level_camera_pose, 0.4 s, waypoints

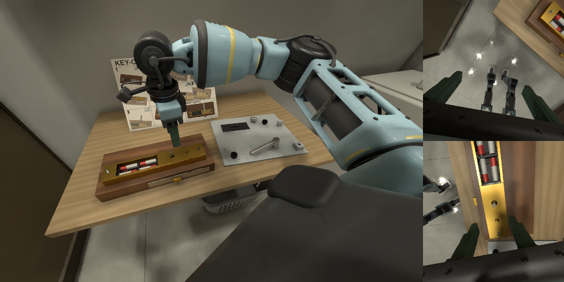R -110 289 330, -1 100 0, -41 -1 91, 54. L -292 166 22, 0 100 0, 76 0 65, 110. Base. Head -40 43. Camera 449, 0 69 73, 100 0 0
R473572333499600500459499591054 L427541255500600500576500565110 B500500500 E500500

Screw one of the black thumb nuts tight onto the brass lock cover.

R495572338500600500459500591042
